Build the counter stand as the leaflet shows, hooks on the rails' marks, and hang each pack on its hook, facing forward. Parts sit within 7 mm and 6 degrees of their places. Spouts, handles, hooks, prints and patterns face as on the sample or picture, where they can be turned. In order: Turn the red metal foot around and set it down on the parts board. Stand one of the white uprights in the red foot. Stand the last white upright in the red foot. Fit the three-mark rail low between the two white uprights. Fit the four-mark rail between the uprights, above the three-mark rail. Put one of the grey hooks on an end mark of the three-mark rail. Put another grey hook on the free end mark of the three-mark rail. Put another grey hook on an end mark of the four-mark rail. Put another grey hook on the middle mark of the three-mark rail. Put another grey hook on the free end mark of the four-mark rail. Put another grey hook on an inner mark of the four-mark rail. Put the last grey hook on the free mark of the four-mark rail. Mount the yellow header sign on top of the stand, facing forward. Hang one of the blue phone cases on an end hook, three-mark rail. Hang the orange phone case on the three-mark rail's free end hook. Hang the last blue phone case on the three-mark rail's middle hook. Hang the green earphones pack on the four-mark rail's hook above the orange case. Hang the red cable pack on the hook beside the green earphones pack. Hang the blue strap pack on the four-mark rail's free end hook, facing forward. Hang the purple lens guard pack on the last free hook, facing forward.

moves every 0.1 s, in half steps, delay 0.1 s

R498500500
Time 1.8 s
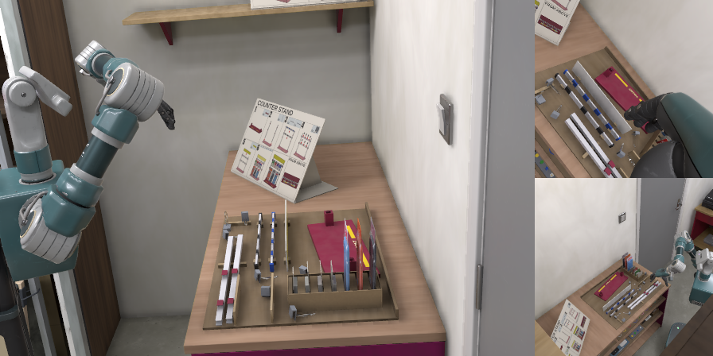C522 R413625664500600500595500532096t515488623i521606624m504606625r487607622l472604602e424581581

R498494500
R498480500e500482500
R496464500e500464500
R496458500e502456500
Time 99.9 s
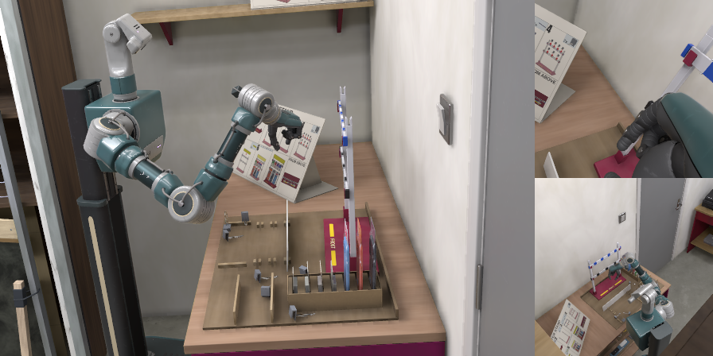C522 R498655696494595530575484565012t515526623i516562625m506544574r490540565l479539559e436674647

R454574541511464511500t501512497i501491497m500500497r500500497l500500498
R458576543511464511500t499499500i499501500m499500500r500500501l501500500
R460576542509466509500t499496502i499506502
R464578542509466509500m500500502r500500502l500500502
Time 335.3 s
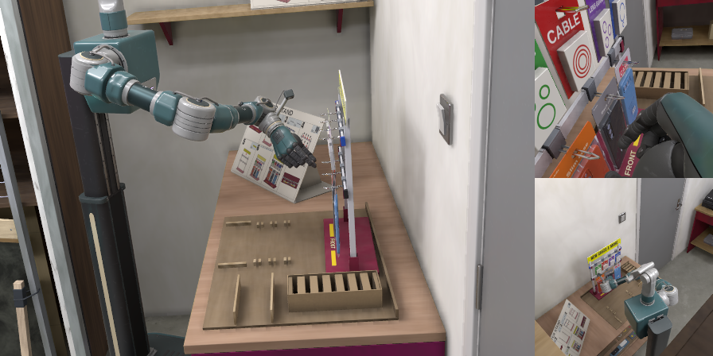C522 R520670699570571496494500400014t515526624i515567625m506543574r490541566l479539560e443620662

R544496501498498498500e503522524
R536498502e502518522
R524498501e502514518
R512498501e499514512
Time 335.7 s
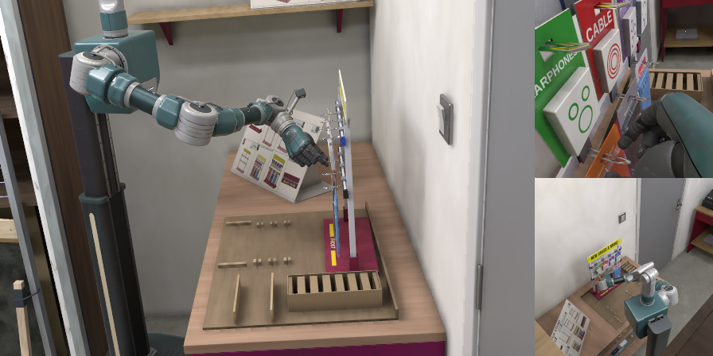C522 R529670699571571496495499400014t515526624i515567625m506543574r490541566l479539560e443624666

R506500501e497514508
R504500502
R504500502
hold
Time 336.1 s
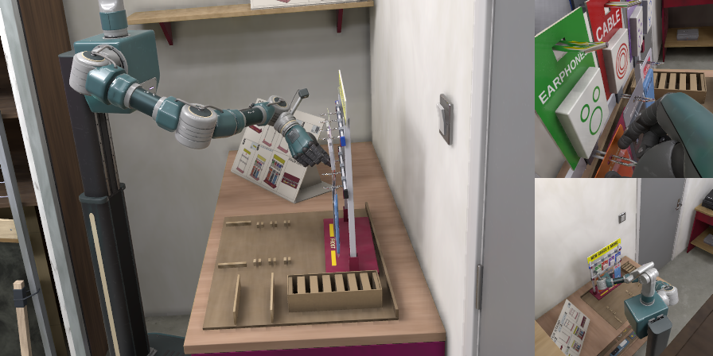C522 R530670699571571496495499400014t515526624i515567625m506543574r490541566l479539560e442627668

R500498502
hold
hold
hold
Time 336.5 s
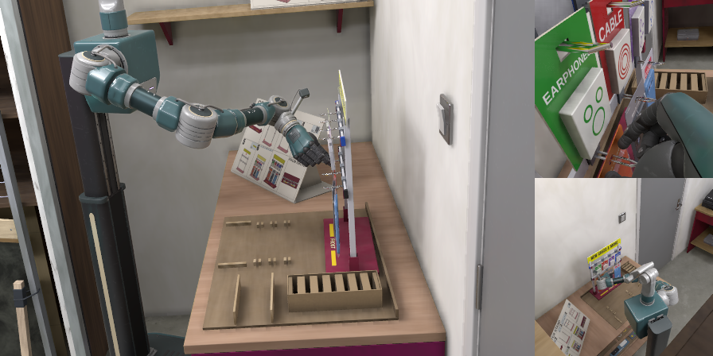C522 R531670699571571496495499400014t515526624i515567625m506543574r490541566l479539560e443627668

hold
hold
R496498500
hold
hold
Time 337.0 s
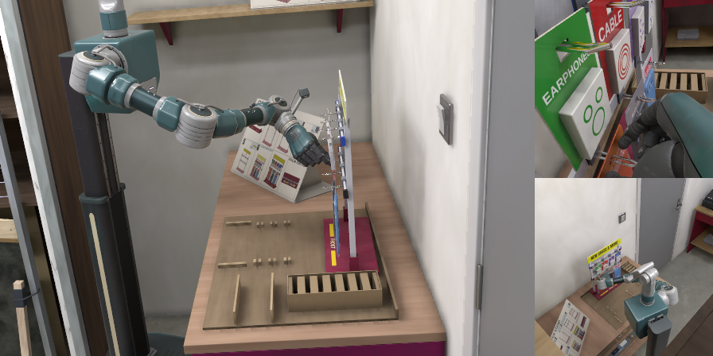C522 R531670699571571496495499400014t515526624i515567625m506543574r490541566l479539560e443627668

hold
hold
hold
R496500504500502500500
R490502505e494516503
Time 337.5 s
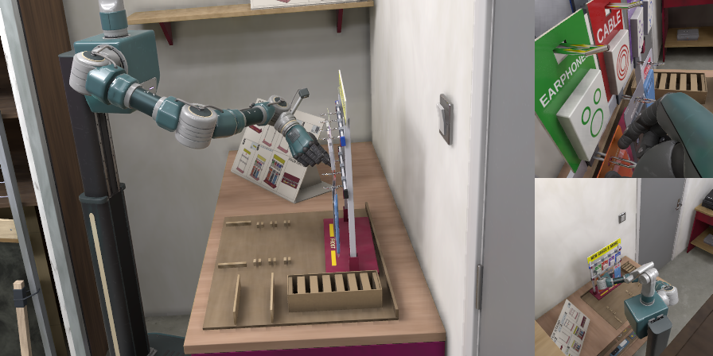C522 R531670699571571496495499400014t515526624i515567625m506543574r490541566l479539560e442627668

R472500505e483528494
R454500503t500502500i500498500
R440498500494494501500t500501500
R435500497486488503500t500505499i500494499m500500499r500500499l500500498
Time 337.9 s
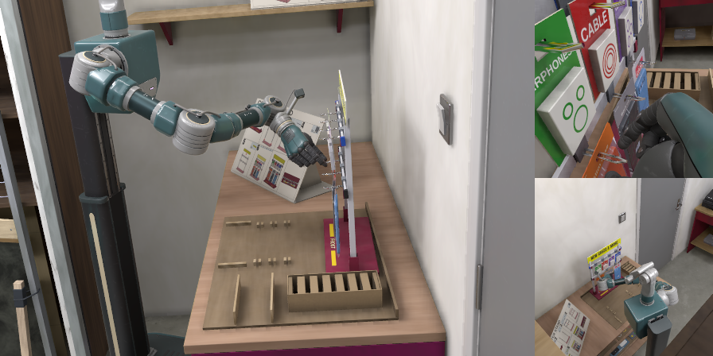C522 R526670699571571495494499400014t515527624i515567625m506543574r490541566l479539560e440631666

R449500491479482506500t500503500i500497500m500500501r500500501l501500500
R468498487473478507500i500497499m500501500r500499500
R482498484471476507500t500499501i500500501m500500501r500500501l500500501e495474468
R484500484470476505500t500499500i500499500e497472470
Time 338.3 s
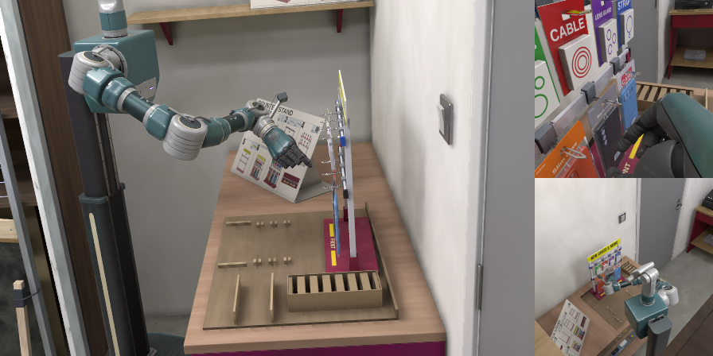C522 R515670697569572494506486401008t515530624i515563625m506543574r490540566l479539560e436630658

R484498484470478505500t500505499i500494499m500500499r500500499l500501499
R484498486470476505500t500501500i499500500m500501500r501500500l501500500
R488498485470476503500i500502500m500501500r501500500
R490500485470476501500m500500501r500500501
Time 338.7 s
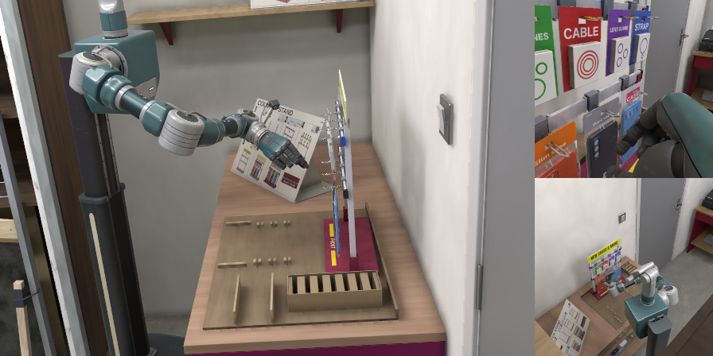C522 R512670693567573490523466409005t515532624i516560625m506544574r490540566l479539559e434625652

R494500485472476499500r499500500
R494498485472476497500e491474477
R496498484470476497500e494472479
R498500484470476497500e492476479
